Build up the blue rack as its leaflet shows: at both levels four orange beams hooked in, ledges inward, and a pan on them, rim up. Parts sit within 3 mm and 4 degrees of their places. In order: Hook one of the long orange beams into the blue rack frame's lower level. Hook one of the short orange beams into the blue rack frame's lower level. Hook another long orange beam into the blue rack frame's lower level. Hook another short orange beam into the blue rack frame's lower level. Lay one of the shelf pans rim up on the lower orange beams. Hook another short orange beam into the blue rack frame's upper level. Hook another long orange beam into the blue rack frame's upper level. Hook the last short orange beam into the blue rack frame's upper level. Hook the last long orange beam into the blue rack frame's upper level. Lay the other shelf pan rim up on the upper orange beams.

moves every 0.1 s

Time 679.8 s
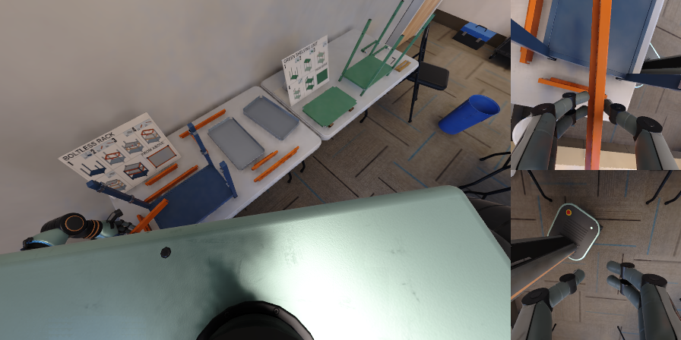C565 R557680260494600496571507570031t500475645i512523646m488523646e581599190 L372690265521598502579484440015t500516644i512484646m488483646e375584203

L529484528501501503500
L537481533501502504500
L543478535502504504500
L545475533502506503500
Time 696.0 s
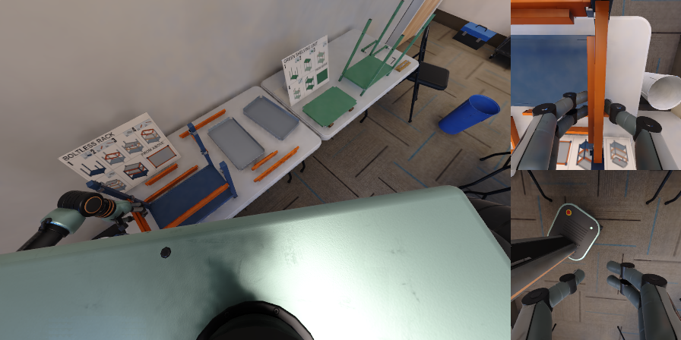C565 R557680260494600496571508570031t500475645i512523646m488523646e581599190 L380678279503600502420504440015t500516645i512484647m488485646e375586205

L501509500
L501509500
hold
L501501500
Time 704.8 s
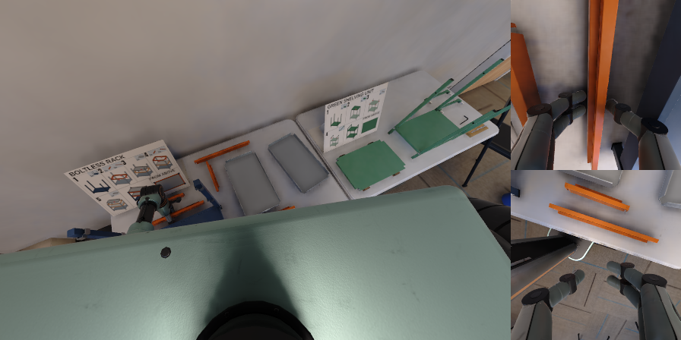C565 R557680260494600496571508570031t500475645i512523646m488523646e581599189 L390727287492598480542485411026t500522645i512479647m488479647e417624239

L501501499t500495500i500505500m500505500
Lt500496500i500505500m500505500
Lt500496500i500500501m500505500
Lt500496499i500503499m500503499
Lt500487494i500510496m500510495
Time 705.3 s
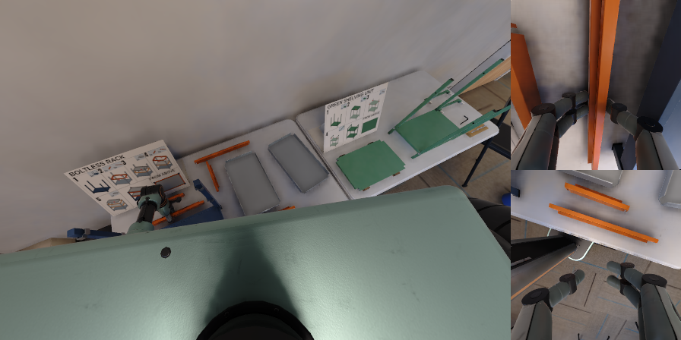C565 R557680260494600496571508570031t500475645i512523646m488523646e581599189 L390727288492598480542485411019t500518646i512482647m488483647e417624239

Lt500478489i500517493m500517492
Lt500476488i500519492m500519492
L500498500i500519492m500519492
L500495500
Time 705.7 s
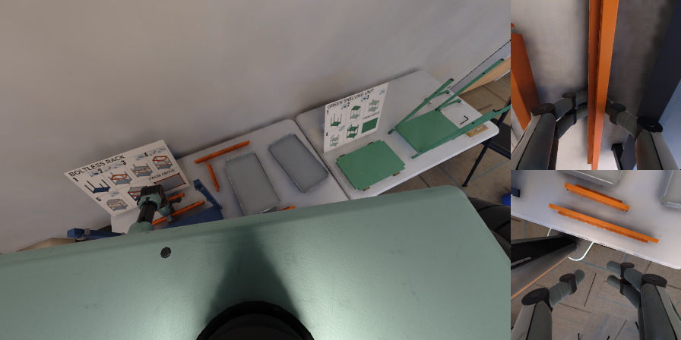C565 R557680260494600496571508570031t500475645i512523646m488523646e581599189 L390727287492598479542484411016t500516644i512483646m488484646e418624239

L500491500
L500487500
L500482500
L500476500500501500500
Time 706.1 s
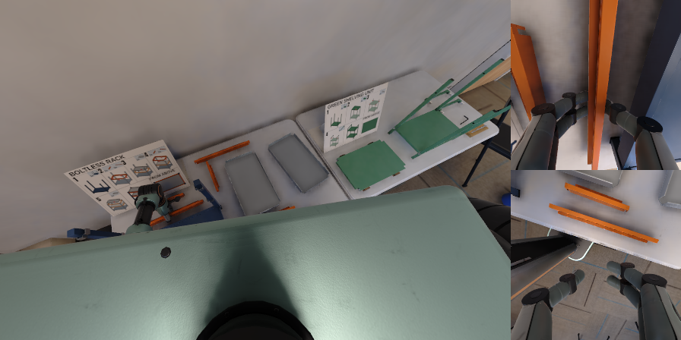C565 R557680260494600496571508570031t500475645i512523646m488523646e581599189 L390722287492598479542484411015t500516644i512483646m488484646e417624235

L501470500500506500500
L502465500500513500500
L505461501500521501500
L508459502500527501500
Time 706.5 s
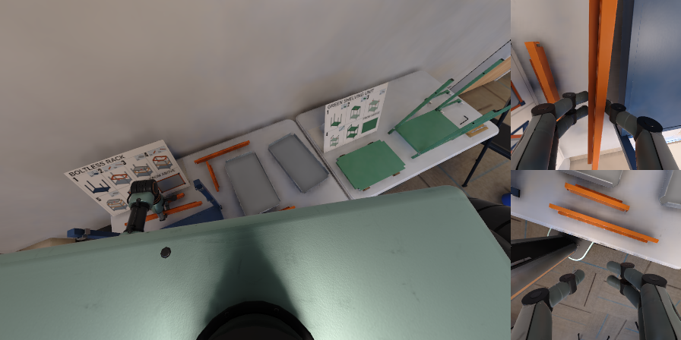C565 R557680260494600496571508570031t500475645i512523646m488523646e581599189 L391707288488598482524485404015t500516644i512483646m488484646e416624226

L509465502500529501500
L510470503500531501500
L511475503500531502500
L512478503500531502500
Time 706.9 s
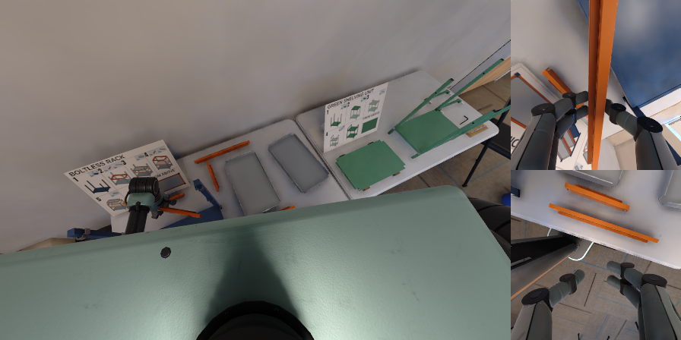C565 R557680260494600496571508570031t500475645i512523646m488523646e581599189 L395694289479597490479485403015t500516644i512483646m488484646e418624218

L513482502500531502500
L513483502501531501500
L514485502501531501500
L514486501501531502500
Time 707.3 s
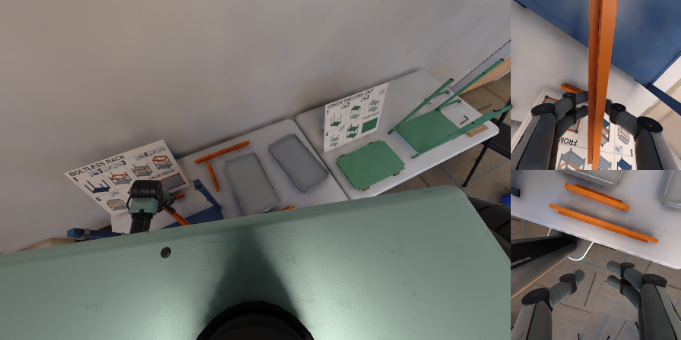C565 R557680260494600496571508570031t500475645i512523646m488523646e581599189 L400687291475597502437485423015t500516644i512483646m488484646e422624211

L514486501501531501500
L515486500501532501500
L515487500502532501500
L515488499502531500500
